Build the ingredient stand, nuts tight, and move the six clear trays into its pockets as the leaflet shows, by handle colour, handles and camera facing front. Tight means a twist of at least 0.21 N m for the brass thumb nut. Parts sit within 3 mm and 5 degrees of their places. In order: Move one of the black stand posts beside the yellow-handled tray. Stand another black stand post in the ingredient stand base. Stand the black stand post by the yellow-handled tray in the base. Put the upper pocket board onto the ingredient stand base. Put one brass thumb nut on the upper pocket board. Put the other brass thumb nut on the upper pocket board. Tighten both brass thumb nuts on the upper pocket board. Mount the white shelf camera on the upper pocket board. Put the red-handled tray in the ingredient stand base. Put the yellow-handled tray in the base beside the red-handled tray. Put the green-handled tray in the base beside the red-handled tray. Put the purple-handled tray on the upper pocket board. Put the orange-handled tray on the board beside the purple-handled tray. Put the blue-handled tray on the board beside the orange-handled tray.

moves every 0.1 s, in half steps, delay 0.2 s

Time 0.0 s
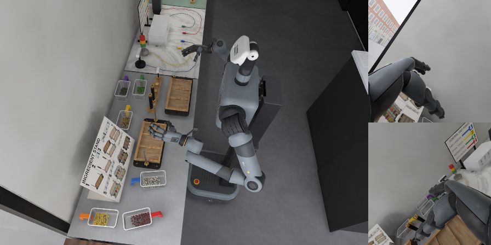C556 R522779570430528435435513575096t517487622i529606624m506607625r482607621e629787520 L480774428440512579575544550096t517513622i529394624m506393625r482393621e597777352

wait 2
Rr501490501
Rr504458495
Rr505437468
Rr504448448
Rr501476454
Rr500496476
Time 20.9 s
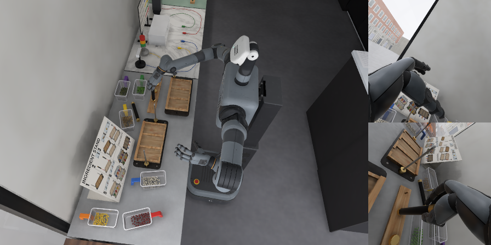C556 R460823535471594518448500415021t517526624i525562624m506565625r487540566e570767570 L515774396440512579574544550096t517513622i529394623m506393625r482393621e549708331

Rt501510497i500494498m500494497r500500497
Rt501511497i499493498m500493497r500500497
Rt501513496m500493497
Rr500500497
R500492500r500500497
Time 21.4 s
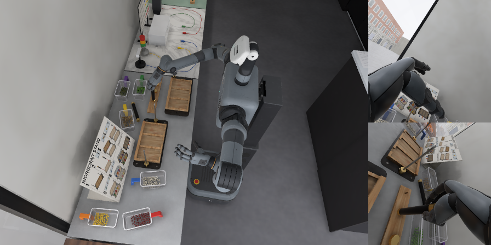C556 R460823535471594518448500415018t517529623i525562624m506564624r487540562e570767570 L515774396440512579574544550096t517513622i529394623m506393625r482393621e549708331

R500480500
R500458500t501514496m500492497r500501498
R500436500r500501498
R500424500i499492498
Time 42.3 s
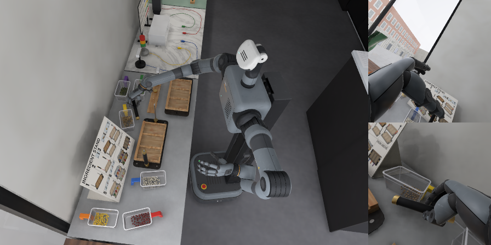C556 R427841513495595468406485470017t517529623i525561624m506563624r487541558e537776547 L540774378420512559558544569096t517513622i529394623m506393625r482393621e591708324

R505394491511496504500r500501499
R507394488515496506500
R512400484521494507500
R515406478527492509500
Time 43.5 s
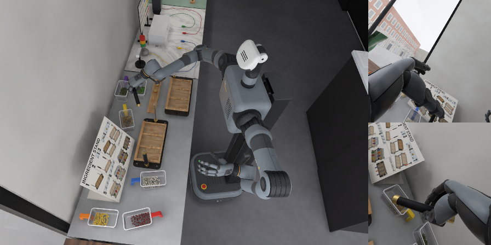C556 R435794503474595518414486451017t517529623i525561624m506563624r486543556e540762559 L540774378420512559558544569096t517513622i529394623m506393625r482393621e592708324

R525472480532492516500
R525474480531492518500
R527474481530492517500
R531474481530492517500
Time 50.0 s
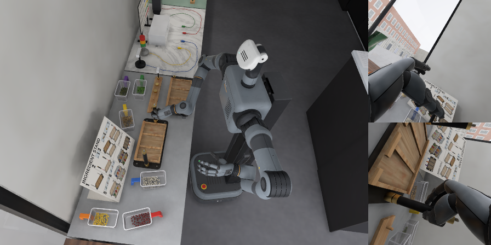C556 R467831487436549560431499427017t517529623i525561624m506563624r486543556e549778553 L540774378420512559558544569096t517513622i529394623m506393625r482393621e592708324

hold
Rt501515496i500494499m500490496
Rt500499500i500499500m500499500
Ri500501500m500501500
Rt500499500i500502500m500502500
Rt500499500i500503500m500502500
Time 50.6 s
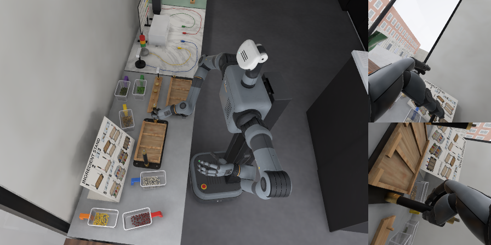C556 R467831487436549560431498427019t517527623i525561625m506563625r486543556e549778553 L540774378420512559558544569096t517513622i529394623m506393625r482393621e592708324

Rt500498500i500503500m500503500
Rt499493500i501509500m500508500r500499504
Rt499488500i501514500m500513500r500499505
Rt500488500i501514500m500513500r500499505
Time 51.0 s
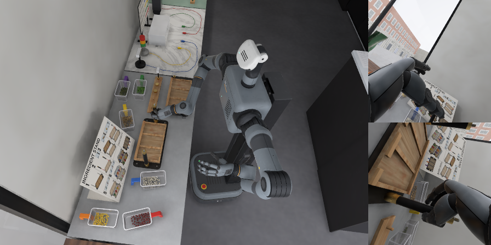C556 R467830487436549560431498427027t517524623i525566625m506568625r486542557e549778553 L541774378420512559558544569096t517513622i529394623m506393625r482393621e592708324

Rr500499505
Rt500497500r500499505
Ri500502500r500499504
hold
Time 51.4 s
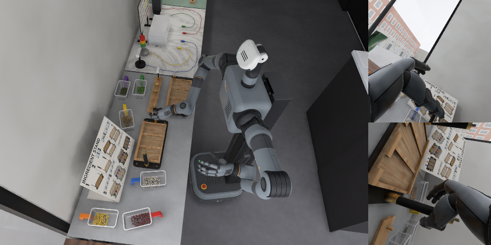C556 R467830487436549560431498427051t517512623i527580625m506581625r487541564e549778553 L541774378420512559558544569096t517513622i529394623m506393625r482393621e592708324

hold
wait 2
R507494495t500506500i499494500m500494500
R517484487i499490500
R529472473i500495500m500494500
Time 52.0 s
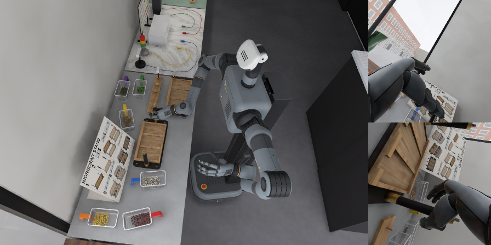C556 R468830486436549560431498427050t517513623i527580625m506580625r487540566e550778553 L540774378420512559558544569096t517513622i529394623m506393625r482393621e592708324

R542462466501502498500t500504500i500495500m500494500
R551462476502508497500t500504500
R555470492501516494500e511516488
R554484515500522491500t500501500
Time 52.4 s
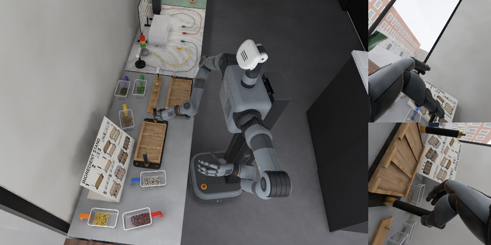C556 R476823481438549561430500429036t517520624i526572625m506572625r487540566e552780551 L541774378420512559558544569096t517513622i529394623m506393625r482393621e592708324

R548498537501526489500t500505499i500497499m500497499r500500499
R545510558501530487500t500501500i500499500m500500499r500500501
R543518575501534487500t500503500i500498500m500499500r500500501
R539522585500536488500t500500501i500501500m500502500r500500501
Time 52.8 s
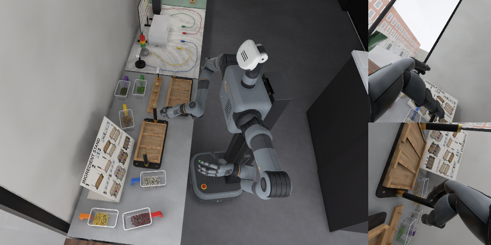C556 R489822491458554573416507446030t517523623i526570624m506569624r487540566e557782552 L540774378420512559558544569096t517513622i529394623m506393625r482393621e592708324

R537524588498536487500i500501500e535482527
R532526589497534485500t500499500m500501500
R528524592496534486500
R524522592495534488500
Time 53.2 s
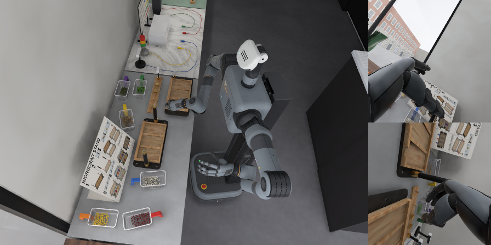C556 R497827508481558579407515467031t517523624i526570624m506571624r487540567e566778558 L541774378420512559558544569096t517513622i529394623m506393625r482393621e592708324

R523520589495534488500
R520518587494534487500
R518516586494534487500e520470521
R514512581493534489500e517470519
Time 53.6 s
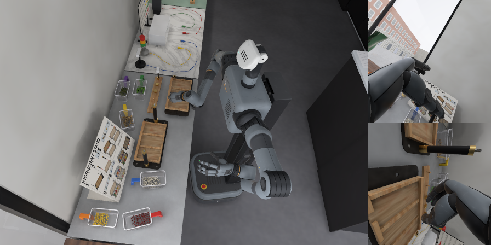C556 R503832528507562578403523491032t517523624i526570624m506571624r487540567e573772563 L541774378420512559558544569096t517513622i529394623m506393625r482393621e591708324

R511508578492534491500e516474516
R510504568492530491500
R507502557493526492500
R505500540496518495500
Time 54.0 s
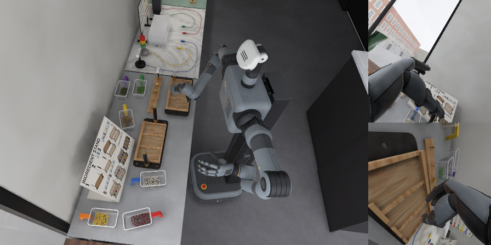C556 R506834545531566569406531513032t517523624i526570624m506571624r487540567e577766567 L540774378420512559558544569096t517513622i529394623m506393625r482393621e591708324

R502500524497512498500
hold
R501500503
hold
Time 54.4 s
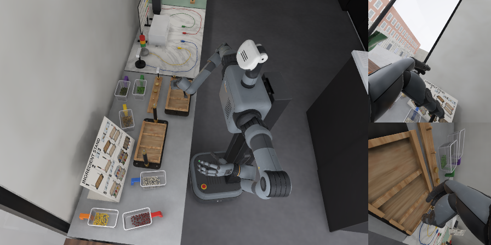C556 R507835551540567563408534521032t517523624i526570624m506571624r487540567e578765567 L541774378420512559558544569096t517513622i529394623m506393625r482393621e591708324

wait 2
Lr500502500
Lr502520501
Lr504551488
Lr505562459
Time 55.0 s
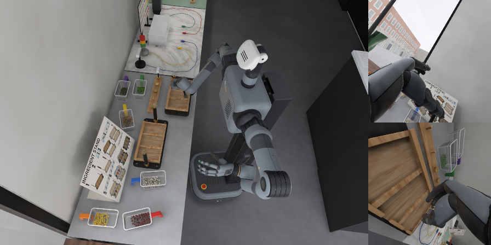C556 R507835551539567563408534521032t517523624i526570624m506571624r487540567e578765567 L541774378420512559558544569096t517513622i529394623m506393625r483399622e591708324

Lr503544450
hold
Lr500502485
Lr500501494
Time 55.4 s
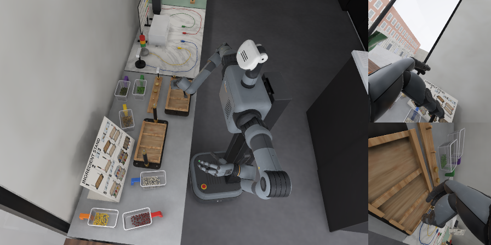C556 R507835551539567563408534521032t517523624i526570624m506571624r487540567e578765567 L541774378420512559558544569096t517513622i529394623m506393625r487461574e591708324

Lr500499495
hold
L498500499504498500500
L495500497510498499500
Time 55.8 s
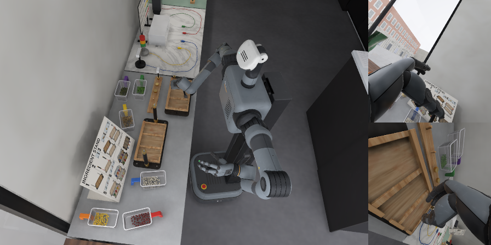C556 R507835551539567563408534521032t517523624i526570624m506571624r487540567e578765567 L541774378420512559558544569096t517513622i529394623m506393625r487460567e591708324

L491500495515498497500
L488502493521496496500
L487502490527494497500
L485500489531494497500
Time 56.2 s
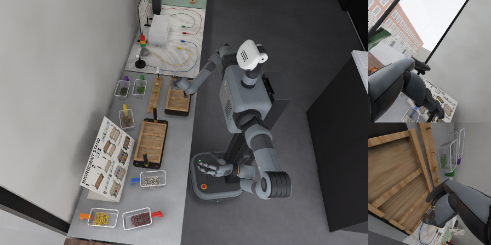C556 R507835551539567563408534521032t517523624i526570624m506571624r487540567e578765567 L539774377419507558557535575096t517513622i529394623m506393625r487460567e593710323

L482502487536492497500
L479504484541490496500
L479504481548490497500
L477506480554490498500
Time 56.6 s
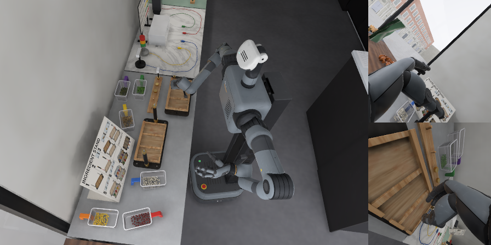C556 R507835551539567563408534521032t517523624i526570624m506571624r487540567e578765567 L535774373416493553552511584096t517513622i529394623m506393625r487460567e596713323

L476508477558488499500
L475510474564488500500
L475514474570486503500
L475518474574484503500e515534497
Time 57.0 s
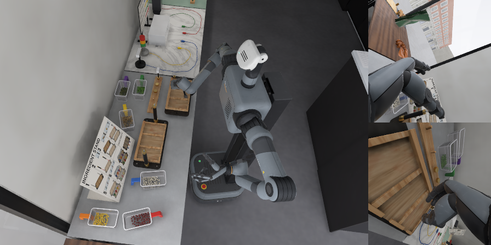C556 R507835551539567563408534521032t517523624i526570624m506571624r487540567e578765567 L529775367412469535545467583096t517513622i529394623m506393625r487460567e600719322

L476522473579482506500e509534496
L477526475583482508500e516538500
L478532478588480511500e518542501
L481538480593478511500e511540504
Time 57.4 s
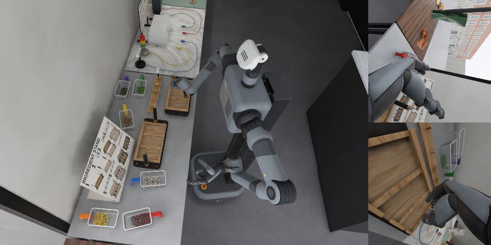C556 R507835551539567563408534521032t517523624i526570624m506571624r487540567e578764567 L523780360412453498538426555096t517513622i529394623m506393625r487460567e604727322

L480544486596476513500e511540501
L481548494599474517500e510548506
L483554502600472518500e503548506
L482556511602468519500e499548506
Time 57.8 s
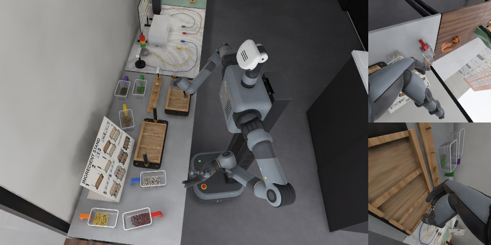C556 R507835551539567563408534521032t517523624i526570624m506571624r487540567e578764567 L520789356421460454542410506096t517513622i529394623m506393625r487460567e607738323

L484558521605464518500e501550510
L487560532606462519500e498548512
R500500500 L488560541605458518500e493548512
L486558552603452517500e487554515
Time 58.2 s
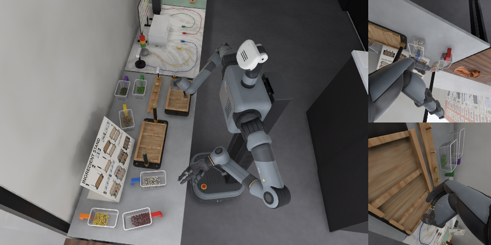C556 R507835551539567563408534521032t517523624i526570624m506571624r487540567e578764567 L517803359442502418561434456096t517513622i529394623m506393625r487460567e607750325

L488556562600448513500e483556518
L490552570598446510500e477552519
L492546578595442508500e473550519
L493540588590440503500e469550522
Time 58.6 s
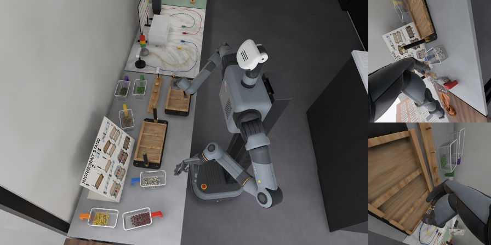C556 R507835551539567563408534521032t517523624i526570624m506571624r487540567e578764567 L516817373472560425586480452096t517513622i529394623m506393625r487460567e603762329

L495534594584440497500e466550524
L497526597579440494500e463546525
L501518599573440489500e460542526
L503512600566442485500e456540528
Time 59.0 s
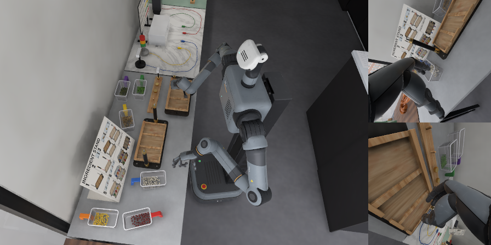C556 R507835551539567563408534521032t517523624i526570624m506571624r487540567e578764567 L516827395498596470600499491096t517513622i529394623m506393625r487460567e595774335

L504506601561446482500e454536529
L510500600556448479500e454534529
L513494595548450477500e455530530
L513490590542454475500e454526532
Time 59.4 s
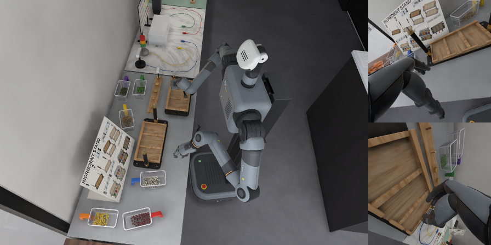C556 R507835551539567563408534521032t517523624i526570624m506571624r487540567e578765567 L518828419514597520594480529096t517513622i529394623m506393625r487460567e585782341

L516488585535458474500e454520532
L520486578531460474500e457518531
L521486572526464474500e458516529
L525486565522468473500e461512528
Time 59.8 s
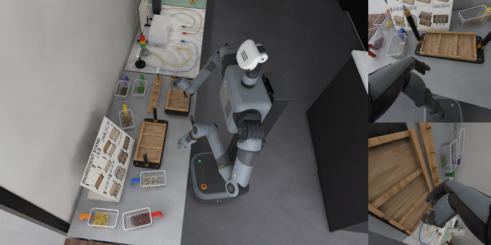C556 R507835551539567563408534521032t517523624i526570624m506571624r487540567e578764567 L522825439520584551574453548096t517513622i529394623m506393625r487460567e575787348

L525486558517470475500e463510529
L526486552511474476500e465508529
L524486546508478477500e467506525
L524488539507482479500e471504523
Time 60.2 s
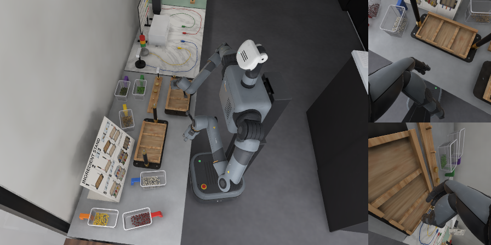C556 R507835551539567563408534521032t517523624i526570624m506571624r487540567e578765567 L527822452521572566551434556096t517513622i529394623m506393625r487460567e567790355

L521490532505484482500e476502518
L519490527503486486500e478502518
L519492523502488488500e482502515
L516494516501490489500e486500513
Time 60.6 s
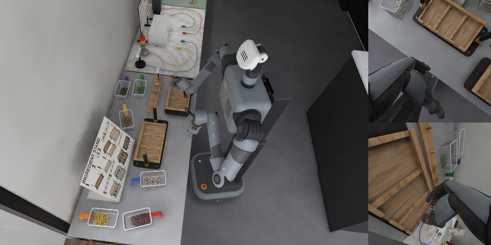C556 R507835551539567563408534521032t517523624i526570624m506571624r487540567e578765567 L532819460522566572533426558096t517513622i529394623m506393625r487460567e562790359

L511494513499494493500e490500510
L508496509500496496500e491500508
hold
hold
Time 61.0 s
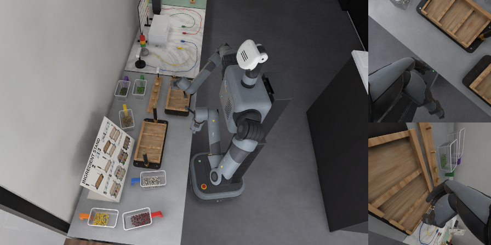C556 R507835551539567563408534521032t517523624i526570624m506571624r487540567e578765567 L535818463521565573525424560096t517513622i529394623m506393625r487460567e559791361

hold
R500502509499504497500t500505500i500496500m500495500 L499502502t500495502i499505501m500506500
R499504522498508496500 L497506505t500489502i499511501m500511500
R500504541495516497500t500505500i500496500m500495500 L494508506t500489502i499511501m500512500
R501502563493522496500t500503500i500499500m500499500 L493508508498500499500t500489500i499512500m500512500
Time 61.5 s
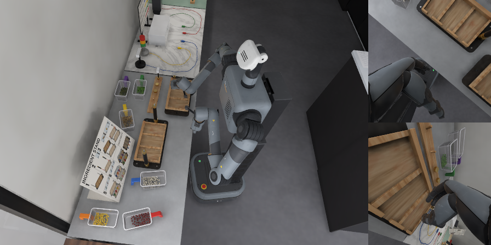C556 R507835552542567562409535523027t517525624i526569624m506568624r487540567e578764567 L535819464522564573525424560096t517511623i529397624m506396625r487460567e559791362

R502500577490528494500t501511497i500495499m500495498r500500498 L491512511t500490500i499512500m500512500
R505498584488532493500t500501500i500499500m500499500r500500499 L488518514t500491500i499511500m500512500
R505496584487534495500t500507498i500496499m500495499r500500498e505484507 L485522514t500489500i499511500m500512500
R505496581486534497500t499495501i500501500m500502501r500500501 L484522516t500489500i499511500m500512500
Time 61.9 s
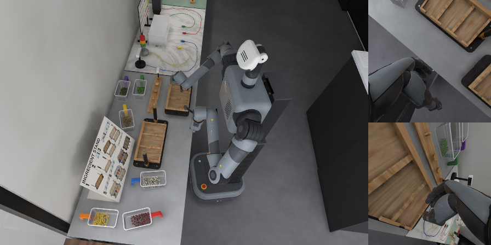C556 R508835568557568546418542539014t517533622i525564624m506563623r487540566e580762569 L532822466522565573525424560064t517495624i527415625m506414625r487460567e557791364

R503496575488534498500i500501501 L482524520t500490500i499512500m500512500
R504498569488534498500i500502501 L480528519t500491500i499512500m500512500
R504500562488532498500t500498501 L479530520t500491500i499506500m500505500
R502502557487532499500 L478530522t500490500i499506500m500505500
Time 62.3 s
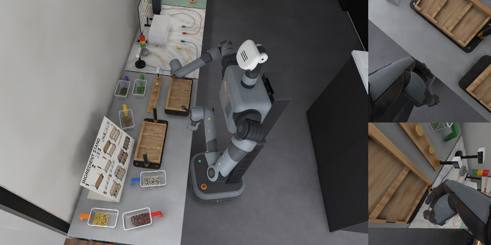C556 R510835584567570522431549554019t516529623i525565625m506565624r487540566e580761569 L529827470522565573525424560037t517483624i526429625m506429625r487460567e556792368

R501504551487534499500 L477530524t500497499i500504499m500503499
R501504547487534499500 L476532521t501485496i499511497m500511497r500500498
R500506541487532502500 L476532521t500496500i500501500m500502500r500500501
R500508537488532505500 L477532519500498500500t500491498i500503499m500503499r500500499
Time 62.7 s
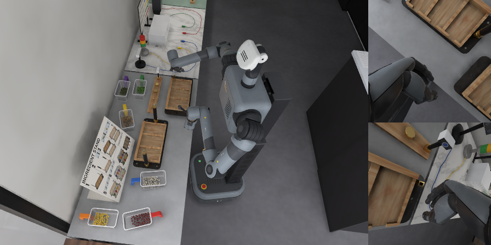C556 R510836594571571499445555563020t517529624i525565625m506565624r487540567e576763568 L524833475522565573525424560024t517475624i525435624m506434624r487460567e553793373

R500510532488534505500 L477532517501496498500t499505502i500495502m500496502r500500501e489498519
R502512529488534505500 L478530515t499503501i500497501m500498501
R500512525488534505500 L477530512500496500500
R499514522487532506500 L478530510500494500500
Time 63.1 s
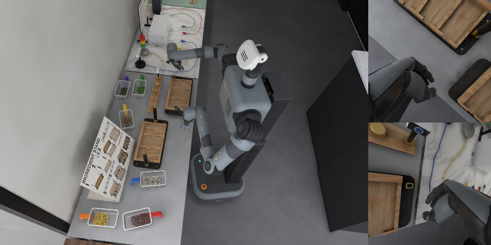C556 R510838601564571472463561570020t517529624i525565625m506565624r487540567e570765567 L518841479521565573523424560018t517470623i525436625m506436624r487460567e551793378

R497514521489532507500 L479528509500492500500
R498516520489534507500 L482524508500492500500
R498518515489534507500 L484520507499490497500
R499518513491534508500 L487518506499488497500
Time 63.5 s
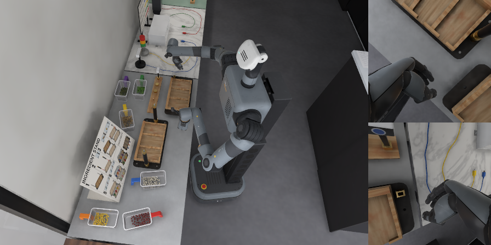C556 R509841605553570452476566571020t517529624i525565625m506565624r487540567e564768565 L514847481519564574520424561020t517471624i525435625m506435625r487460567e551793382

R498518512491532511500 L491514508499488497500
R497520510491532511500 L492514509499488497500
R497522505491534511500 L495510513499490497500
R494520503493534512500 L497508517501494498500
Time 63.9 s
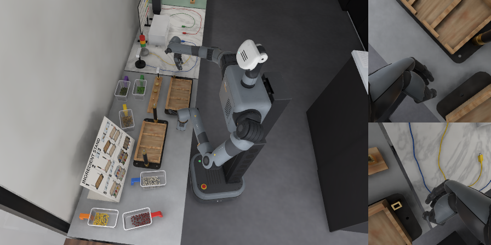C556 R508845607533569435489571570020t517529624i525565625m506565624r487540567e560769563 L511851483514565575513424563020t517471624i525435625m506435625r487460567e551794385

R494520499493534512500 L498506520500494500500
R495522493494534510500 L498506520500494500500
R497520485496530511500 L500504516
R496514479497524510500 L500502512
